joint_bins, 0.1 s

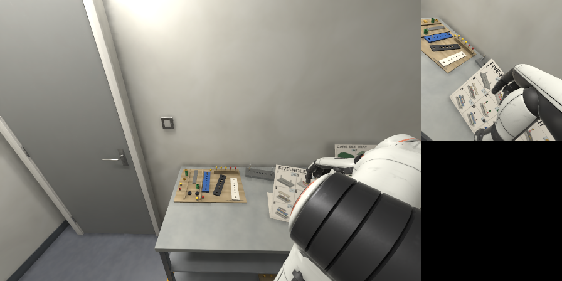R joints 74 1 101 14 79 -99, 319 -430 298, -1 1 -100, 99 -14 -1, 65, tips 22 7 177, 22 125 178, 9 62 105, -14 57 94, -30 55 85. Torso joints 510. Base. Camera 28 130 756, 85 -24 -46, -27 -96 0

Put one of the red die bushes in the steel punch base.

118 129 125 127 115 153 91 128 130 128 128 125 128 128 128 128 128 128 128 128 128 128 128 128 128 128
